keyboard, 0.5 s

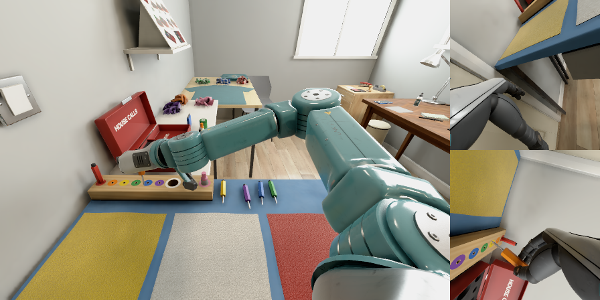R -241 298 427, -39 44 81, -91 -4 -41, 14, tips 16 30 124, 21 58 125, 5 59 126. L -248 519 -19, 2 100 -2, 77 -3 -64, 96, tips 15 12 123, 21 -106 124, 4 -106 125. Base. Head -50 32. Camera 1313, 0 53 85, 100 0 0

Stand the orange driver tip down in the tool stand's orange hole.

R> a90 f15 w15 i17 q4 j4 x14
